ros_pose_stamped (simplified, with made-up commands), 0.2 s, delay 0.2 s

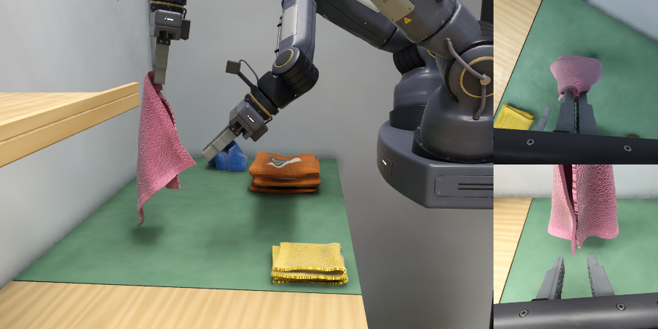R 523 137 967, 74 9 -67, 13 -99 0, 29. L 617 131 1109, 16 6 -99, 37 -93 0, 3. Base. Camera 336 1107 1192, 11 -96 -25, -99 -11 -2
right_pose: {position: {x: 0.5227, y: 0.1374, z: 0.9668}, orientation: {x: -0.912, y: -0.061, z: -0.405, w: 0.025}}
right_gripper: {position: 0.0286}
left_pose: {position: {x: 0.6166, y: 0.1315, z: 1.1093}, orientation: {x: -0.979, y: -0.185, z: -0.083, w: 0.017}}
left_gripper: {position: 0.0026}
base: {forward: 0.0000, left: 0.0000, turn_left: 0.000}

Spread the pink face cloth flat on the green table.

right_pose: {position: {x: 0.5543, y: 0.1429, z: 0.9488}, orientation: {x: -0.911, y: -0.059, z: -0.407, w: 0.024}}
right_gripper: {position: 0.0257}
left_pose: {position: {x: 0.6165, y: 0.1317, z: 1.1093}, orientation: {x: -0.979, y: -0.186, z: -0.083, w: 0.017}}
left_gripper: {position: 0.0009}
base: {forward: 0.0000, left: 0.0000, turn_left: -0.001}
